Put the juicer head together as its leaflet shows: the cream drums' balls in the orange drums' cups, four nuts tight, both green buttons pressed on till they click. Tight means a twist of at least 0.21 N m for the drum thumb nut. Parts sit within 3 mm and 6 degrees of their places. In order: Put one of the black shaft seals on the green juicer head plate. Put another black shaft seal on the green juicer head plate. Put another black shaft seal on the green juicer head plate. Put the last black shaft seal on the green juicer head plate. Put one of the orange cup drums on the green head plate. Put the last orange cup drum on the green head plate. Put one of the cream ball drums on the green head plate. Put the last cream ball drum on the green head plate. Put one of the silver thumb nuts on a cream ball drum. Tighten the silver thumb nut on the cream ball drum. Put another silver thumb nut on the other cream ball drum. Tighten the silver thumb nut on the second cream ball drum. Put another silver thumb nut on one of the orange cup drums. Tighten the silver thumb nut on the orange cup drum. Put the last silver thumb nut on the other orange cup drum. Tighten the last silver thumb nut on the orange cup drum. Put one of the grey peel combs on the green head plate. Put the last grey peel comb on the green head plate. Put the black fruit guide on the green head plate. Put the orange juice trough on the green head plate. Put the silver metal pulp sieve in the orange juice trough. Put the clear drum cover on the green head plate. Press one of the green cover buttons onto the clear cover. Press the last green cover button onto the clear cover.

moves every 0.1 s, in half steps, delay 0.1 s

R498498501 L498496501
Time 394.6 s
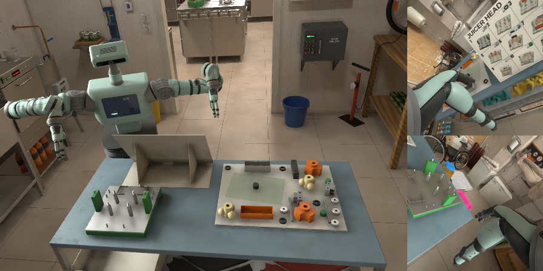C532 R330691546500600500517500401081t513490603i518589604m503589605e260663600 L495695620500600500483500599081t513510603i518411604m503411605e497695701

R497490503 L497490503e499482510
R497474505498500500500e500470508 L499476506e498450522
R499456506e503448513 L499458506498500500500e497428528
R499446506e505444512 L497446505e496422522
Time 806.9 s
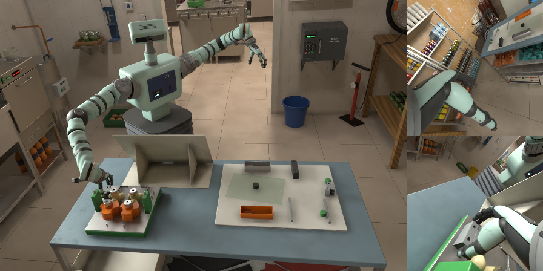C532 R370735531499600499514501599065t513500605i520577605m506578605e345664569 L559670702500600500432500573081t513510603i518411604m503411605e512657778

R500468502500476500500
R504468501500470500500
R508466502500466500500
R512464501502462500500
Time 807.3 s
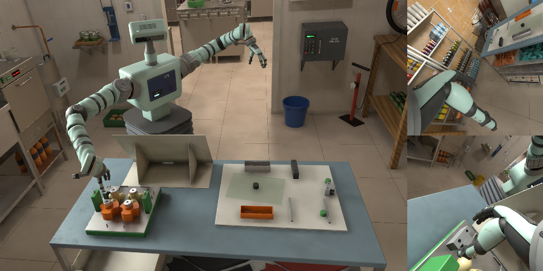C532 R370728531500600499499501600065t513500605i520577605m506578605e346660569 L559670702500600500432500573081t513510603i518411604m503411605e512657778

R517466498502462500500t500504500i500495500m500495500
R523472498500462500500t500505500
R527476499500462500500i500495500m500495500
R531482499500464500500t500505500i500495500m500495500
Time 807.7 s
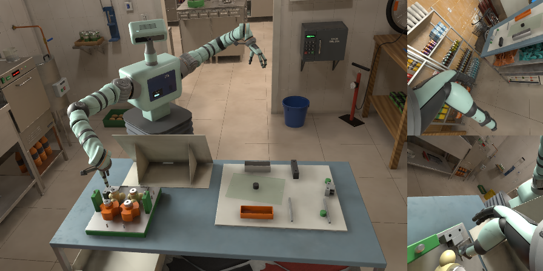C532 R374720530500600500467500595058t513503605i520574605m506575605e349656568 L559670702500600500432500573081t513510603i518411604m503411605e512657778

R533486498500464500500t500505500i500495500m500495500
R536490497500462500500
R536492497500462500500t500502500i500499500m500499500
R534492496500462500500t500509500i500495500m500496500
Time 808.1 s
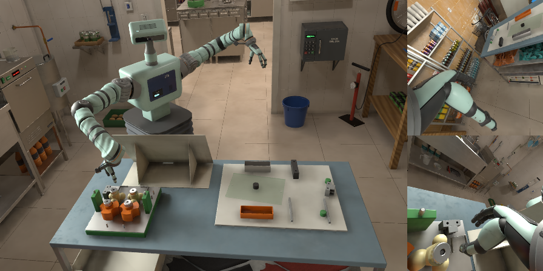C532 R382718529500600500442500581048t513508605i520568605m506569605e355654566 L559670702500600500432500573081t513510603i518411604m503411605e512657778

R534492496500462500500t500500499i500499500m500499500
R535492499498464500500t500501500i500501500
R535492499498464500500t500498500i500502500
R534492496500462500500
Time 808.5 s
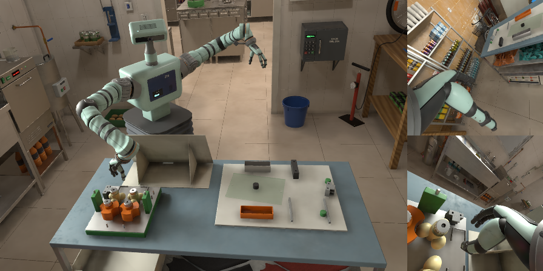C532 R390717528500600500421500561043t513511604i520567605m506567605e361652565 L560670702500600500432500573081t513510603i518411604m503411605e512657778

R534492496500462500500
R533494498500462500500
R536494497500462500500
R534492496500464500500
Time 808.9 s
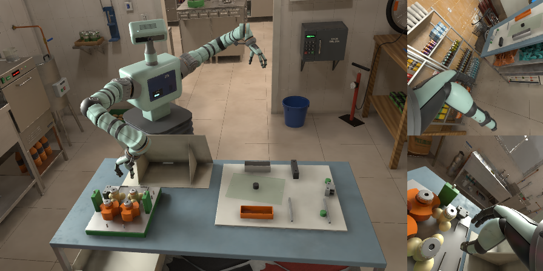C532 R398715528500600500407500536044t513511604i520568605m506568605e367650564 L560670702500600500432500573081t513510603i518411604m503411605e512657778

R534492496500464498500
R534492496500462498500
R533494498498462500500
R533494498498464500500e515502498
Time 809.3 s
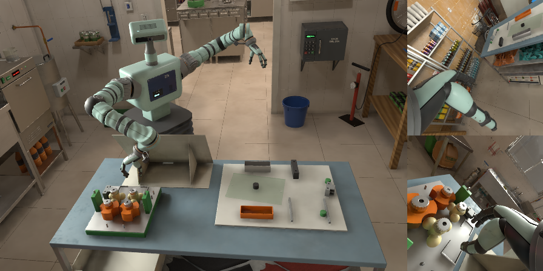C532 R406714526500600500400500508044t513511604i520568605m506568605e371649564 L560670702500600500432500573081t513510603i518411604m503411605e512657778

R533492498500466500500
R530492497500468500500
R524494496500472498500
R519496497500476498500
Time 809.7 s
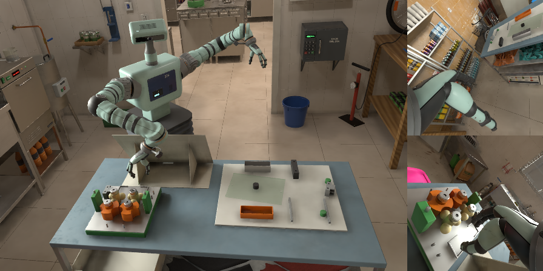C532 R414713526500600500402500482044t513511604i520568605m506568605e375648564 L560670702500600500432500573081t513510603i518411604m503411605e512657778

R516496500500480500500
R513496499498486500500
R506496500498490500500
R502496500
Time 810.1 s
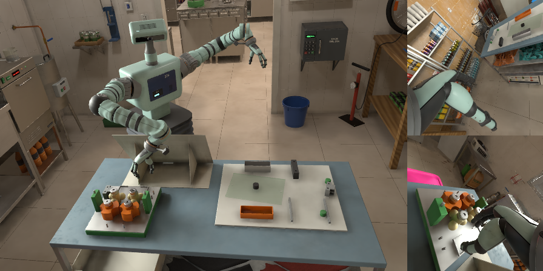C532 R418713525500600500406500467044t513511604i520568605m506568605e376648564 L560670702500600500432500573081t513510603i518411604m503411605e512657778

hold
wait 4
R496498501
hold
hold
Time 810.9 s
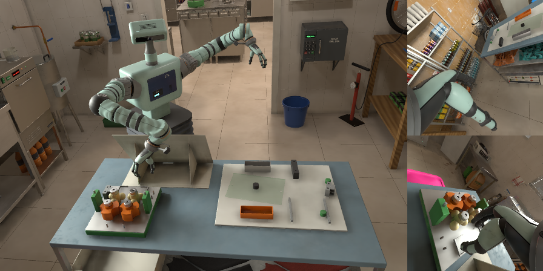C532 R418713525500600499406500465044t513511604i520568605m506568605e376647564 L560670702500600500432500573081t513510603i518411604m503411605e512657778

hold
B505503502
B514510507
B525517512
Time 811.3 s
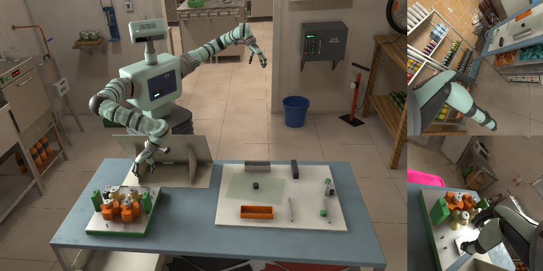C532 R419713525500600499407500464044t513511604i520568605m506568605e377647563 L560669702500600500432501573081t513510603i518411604m503411605e513657778

B535524516
B543530520
B547533523
B549534523
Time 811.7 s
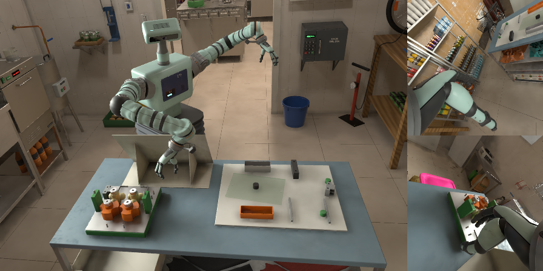C532 R449713521500600500409500459044t513511604i520568605m506568605e401648558 L579669706500600500428500569081t513510603i518411604m503411605e526657779

B547533522
B543530520
B535524517
R491496501501500498500 B526518513
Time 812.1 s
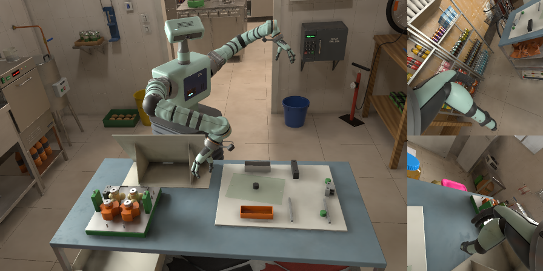C532 R480713519500600500411500454044t513511604i520568605m506568605e433647553 L601670712500600500424500565081t513510603i518411604m503411605e543658782

B515510507
B508504503
B511504505
B523508510
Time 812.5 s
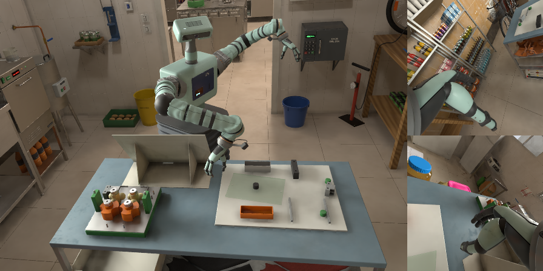C532 R494713519501600500413500452044t513511604i520568605m506568605e445647551 L608669715500600499422501562081t513510603i518411604m503411605e550658783

R510502498 B536512514
B546516518
B553519522
B556520523
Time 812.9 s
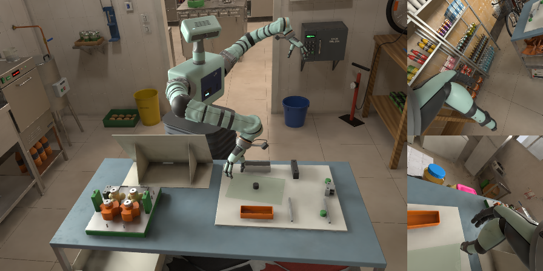C532 R513713515501600500415501448044t513511604i520568605m506568605e466648546 L619669715501600500419501559081t513510603i518411604m503411605e561657781

B556520523
B552519521
B544516518
B534512514
